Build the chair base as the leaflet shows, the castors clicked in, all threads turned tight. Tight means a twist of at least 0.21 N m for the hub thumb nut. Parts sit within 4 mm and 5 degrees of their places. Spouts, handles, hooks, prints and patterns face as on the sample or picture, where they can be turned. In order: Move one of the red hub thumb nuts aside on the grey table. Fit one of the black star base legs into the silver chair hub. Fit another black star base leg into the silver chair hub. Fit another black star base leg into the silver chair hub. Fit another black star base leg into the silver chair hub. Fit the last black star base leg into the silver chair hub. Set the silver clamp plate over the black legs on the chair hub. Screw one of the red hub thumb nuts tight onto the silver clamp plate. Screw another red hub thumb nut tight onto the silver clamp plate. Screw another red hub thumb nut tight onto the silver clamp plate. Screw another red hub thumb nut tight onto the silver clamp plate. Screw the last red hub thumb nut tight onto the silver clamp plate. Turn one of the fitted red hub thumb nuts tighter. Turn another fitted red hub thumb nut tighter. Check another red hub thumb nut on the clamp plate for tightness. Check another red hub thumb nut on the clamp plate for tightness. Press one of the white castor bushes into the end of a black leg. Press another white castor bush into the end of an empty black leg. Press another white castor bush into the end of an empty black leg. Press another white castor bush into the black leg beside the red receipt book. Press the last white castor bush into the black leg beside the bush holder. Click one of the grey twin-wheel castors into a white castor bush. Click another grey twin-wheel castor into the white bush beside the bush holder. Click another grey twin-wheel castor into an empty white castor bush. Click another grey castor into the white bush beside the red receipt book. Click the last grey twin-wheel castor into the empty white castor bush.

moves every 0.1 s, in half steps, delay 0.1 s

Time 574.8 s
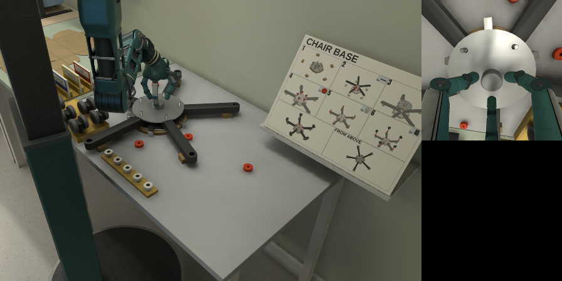C538 R460691554501600500413501450052t500466652i530517653m470517653e440644480

R479474527500486500500t500504500m505497500
R465484547500476500500i496498499m504498499
R455492565500468500500t500511496i486492494m514492494
R447498575500466502500t500502500i497498499m503498499
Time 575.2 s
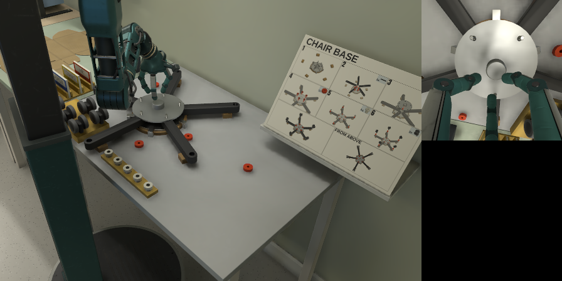C538 R456687559501600501419501442042t500470652i525514652m475514652e440644485

R442500581500466502500t500509497i489494496m511494496
R441500583500466500500t500496502i507504503m493504503
R441498583500468500500t500496502
R443498583500468502500
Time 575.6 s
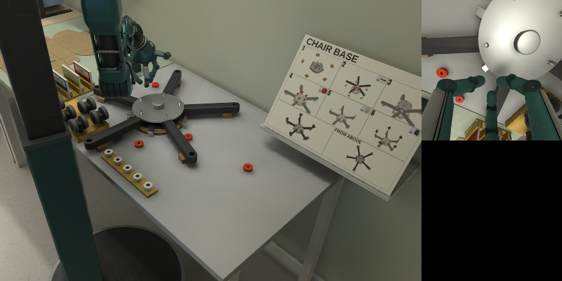C538 R444686576501600500436501423024t500478650i516509649m483510649e439642498

R443498583500470502500
R441500583500472500500
R441506583502474500500
R446516578502476502500
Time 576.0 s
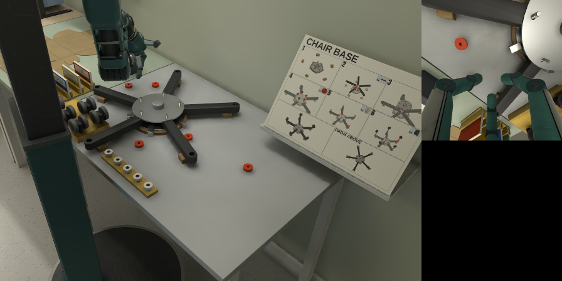C538 R432686594501600499454500411039t500472653i524514652m476514652e434637514

R456536561500480502500
R471554543500486502500
R486554522
R495538507
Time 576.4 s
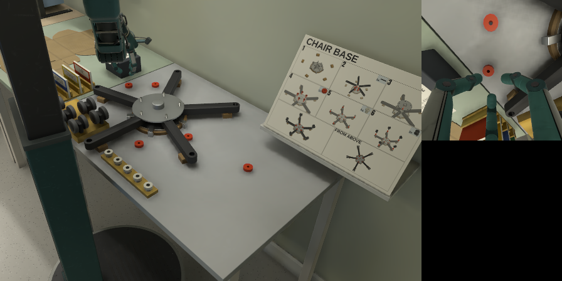C538 R422693608500600499468499405039t500472653i524514652m475514652e430629527

R500520500502500500500
hold
hold
R500502498500496500500
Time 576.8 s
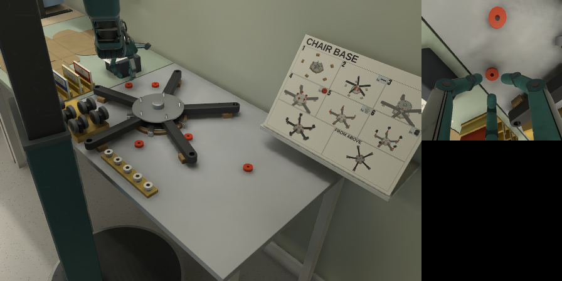C538 R421699609500600500469500405039t500472653i524514652m475514652e430628529

R502504498500494500500
R502518500500490500500
R502532500500488500500
R502542498500490500500
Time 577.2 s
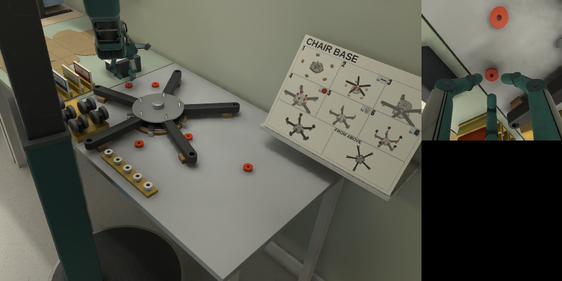C538 R421700609500600500473500404039t500472653i524514652m475514652e430628529

R500544500
R500534500
R500522500
hold
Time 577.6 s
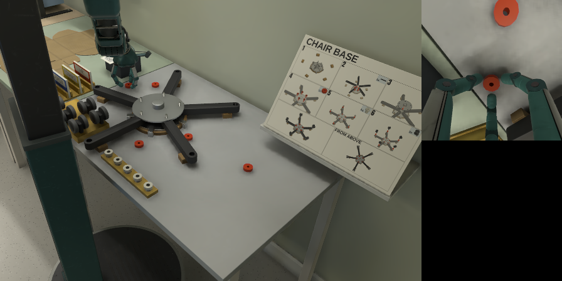C538 R422709608500600499478499403039t500472653i524514652m475514652e430626531

hold
Rt500499500
hold
Rt500503500i498499500m502499500
Rt500509500i493496500m507496500
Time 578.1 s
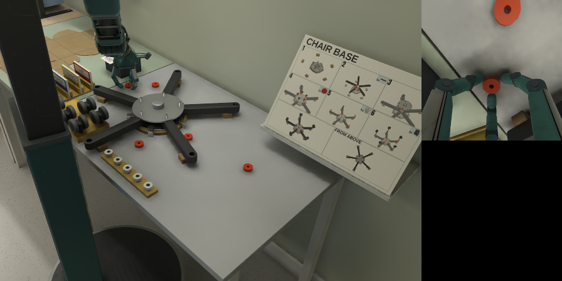C538 R421710608500600500477500403039t500472652i524514652m475514652e430626532

Rt500512500i490494500m510494500
Rt500503499i497498499m503498499
Rt500507496i489494495m510494495
Rt500514493i482490490m517490490
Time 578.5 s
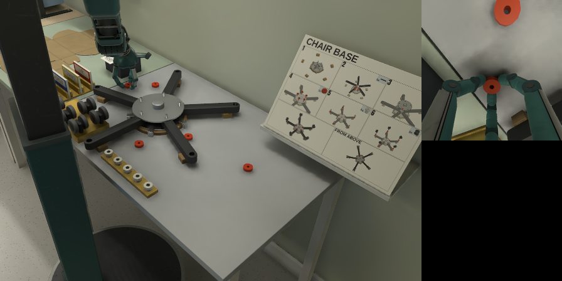C538 R422710608500600500477500403028t500479653i519511653m480511653e430626532

Rt500516493i480489489m519489490
Rt500515493
hold
Ri482489490
hold
R500498500
R500488500
